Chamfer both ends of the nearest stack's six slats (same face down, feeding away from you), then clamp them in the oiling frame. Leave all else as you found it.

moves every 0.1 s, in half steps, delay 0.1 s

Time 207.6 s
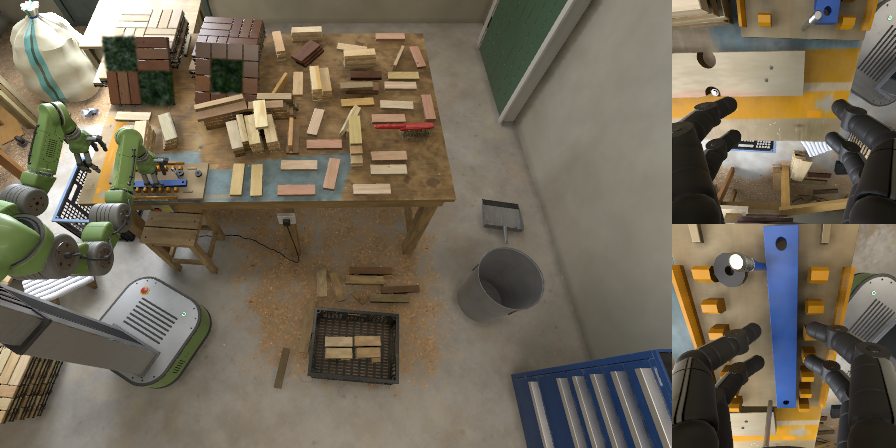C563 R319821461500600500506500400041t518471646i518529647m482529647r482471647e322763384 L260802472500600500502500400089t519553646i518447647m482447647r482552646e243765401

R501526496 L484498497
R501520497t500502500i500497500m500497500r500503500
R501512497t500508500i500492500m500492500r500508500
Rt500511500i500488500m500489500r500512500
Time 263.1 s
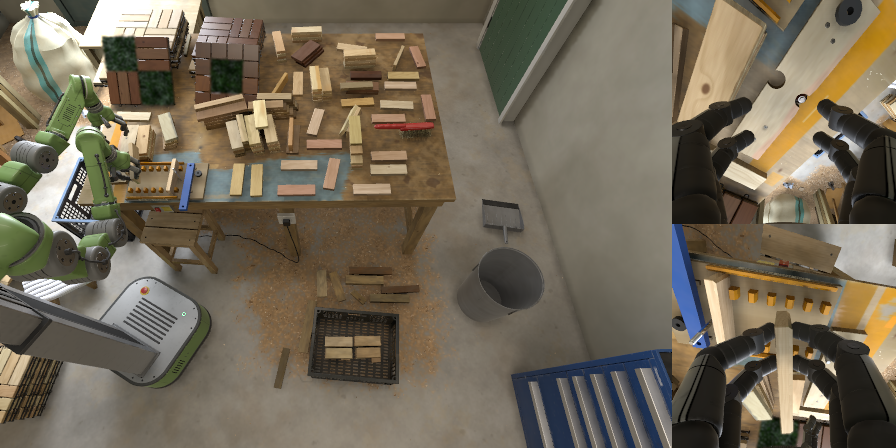C563 R307798452501599516402504482009t518487646i518513646m482513645r482488646e317772375 L271805507497600497418496444061t518539646i518462646m482461646r482539646e253749434

R572524502482520502500 L581518509503556495500
R552516500487514500500 L559512506503540495500
R534508500492508501500 L537506503501526496500
R514502498 L516502499501512497500
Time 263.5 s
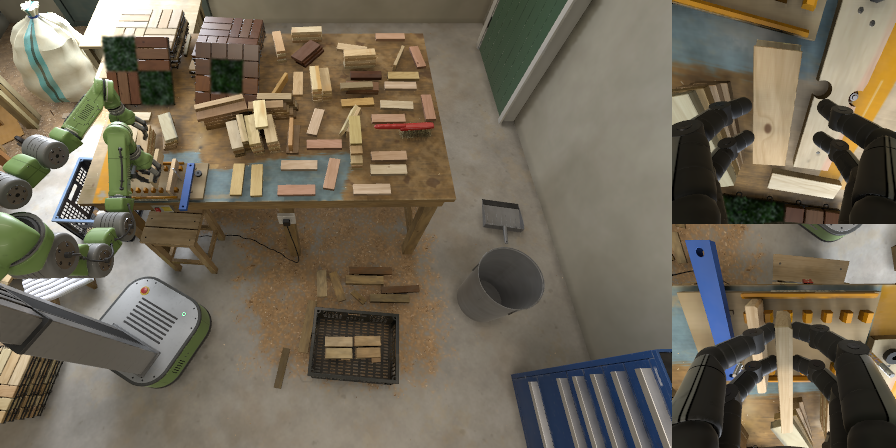C563 R322804453500600501400500496009t518487646i518513646m482513645r482488646e323769379 L288810510499600499402499480061t518539646i518462646m482461646r482539646e261746438

hold
R499498496502500499500
hold
hold
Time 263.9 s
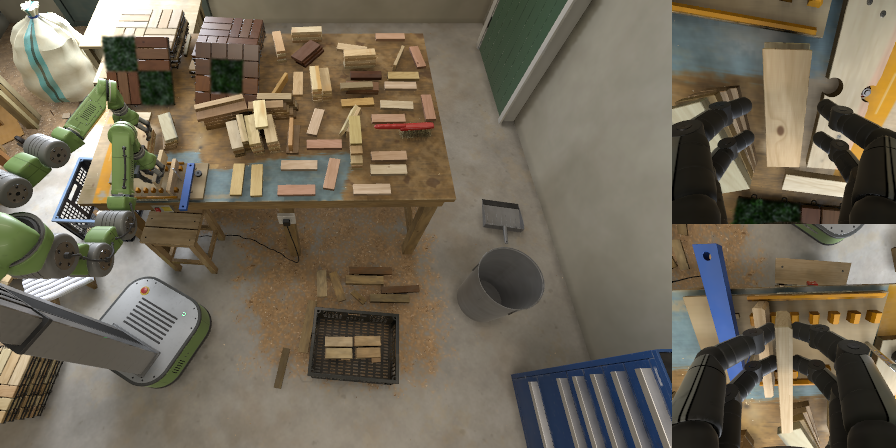C563 R324804453500600500400500498009t518487646i518513646m482513645r482488646e324768380 L290810510500600500401500485061t518539646i518462646m482461646r482539646e262746438

hold
hold
hold
R499498496
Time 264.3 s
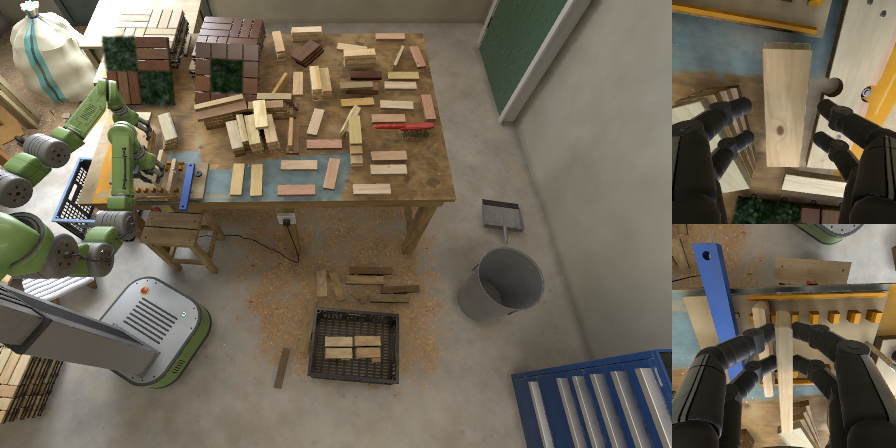C563 R324804453500600500400500498009t518487646i518513646m482513645r482488646e324768380 L290810510500600500401500485061t518539646i518462646m482461646r482539646e262746438

hold
hold
Re501468496
Re501468496
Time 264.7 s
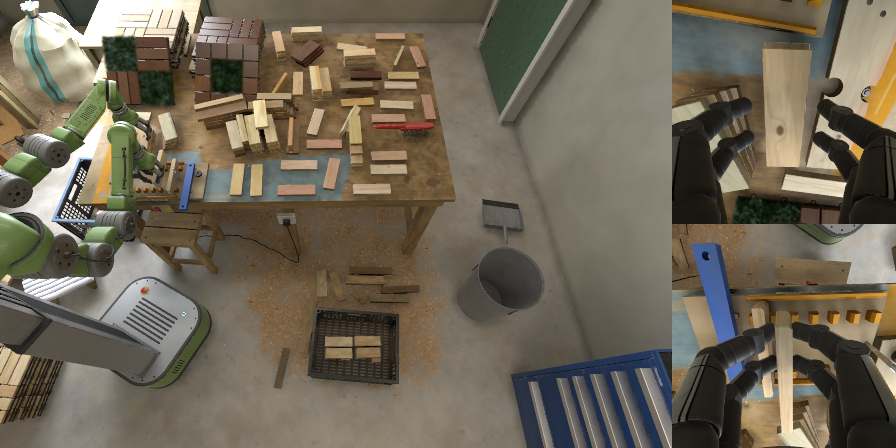C563 R323804453500600500400500498009t518487646i518513646m482513645r482488646e324768380 L290810510500600500401500485061t518539646i518462646m482461646r482539646e262746438

R499496498
hold
hold
hold
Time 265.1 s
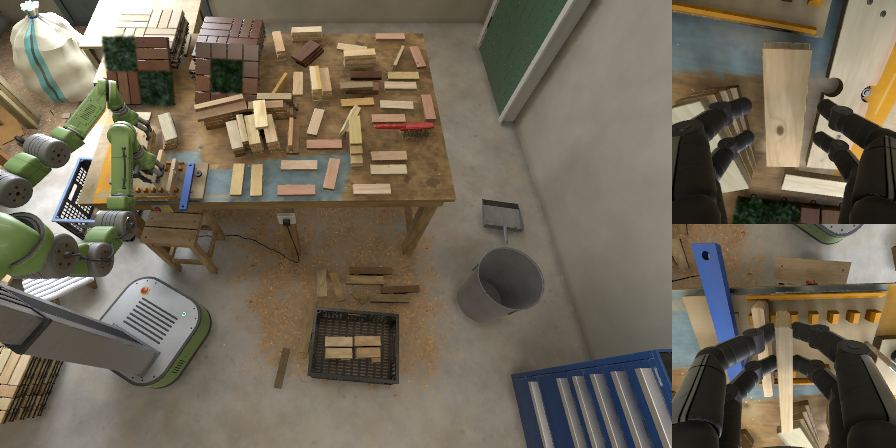C563 R323804453500600500400500498009t518487646i518513646m482513645r482488646e324768380 L290810510500600500401500485061t518539646i518462646m482461646r482539646e262746438

hold
R501504496 L499504498
R499510496501500496500 L498512501
R499520496502500493500 L497524505
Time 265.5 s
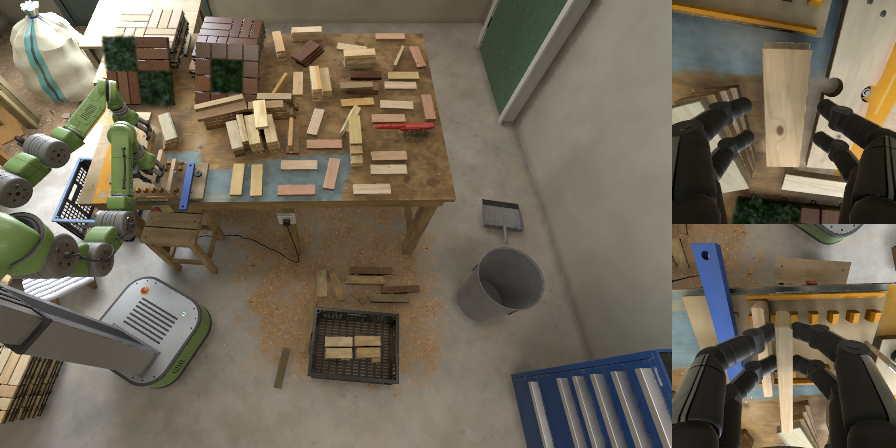C563 R323804453500600500400500498009t518487646i518513646m482513645r482488646e324769380 L290811510500600500401500485061t518539646i518462646m482461646r482539646e262746438

R497528497501502491500 L497530505
R497534497501502491500 L497532503
R497532499501500491500 L497528499
R497528497 L499516498
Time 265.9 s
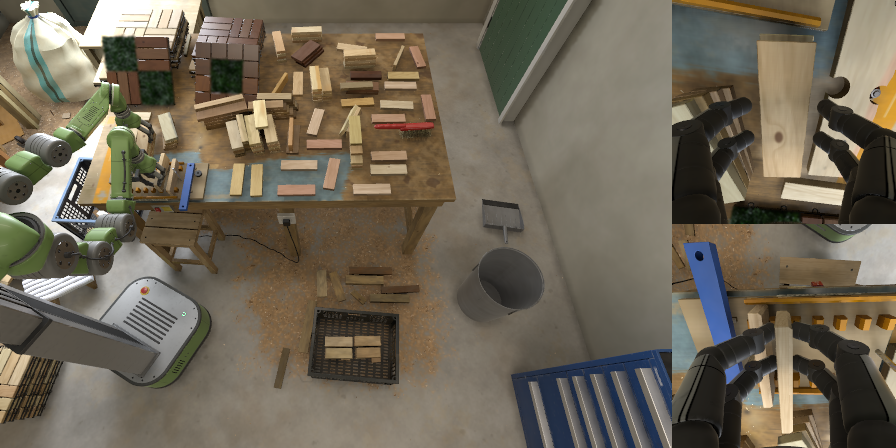C563 R323810453506600500400506499009t518487646i518513646m482513645r482488646e322772379 L290817512500600499401500485061t518539646i518462646m482461646r482539646e262747440

R499524496 Lt500497500i500503500m500503500r500497500
R501520497 L501500496t500492500i500508500m500508500r500492500
R501520497 Lt500488500i500512500m500512500r500488500
R501516496 Lt500497500i500504500m500504500r500496500
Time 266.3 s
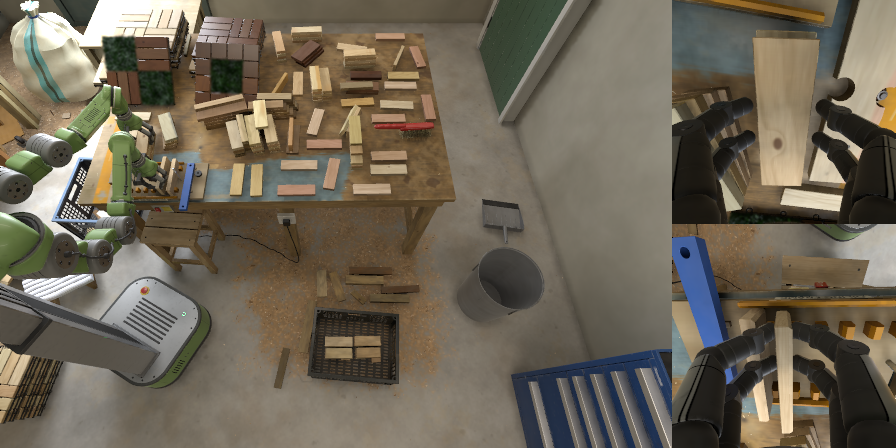C563 R323816453508600501400508498009t518487646i518513646m482513645r482488646e321774378 L290819512500600500401500485056t518536647i518464646m482464646r482536647e262748440

R501510497 L501496497t500489497i500516496m500516496r500484496
R501504497 L499490498t500479493i500531490m500530490r500470490
Ri500462476m500464477r500536478 L497480497500498500500t500471489i500539483m500539484r500461483
R501500496 L484466490500488500500r500462484
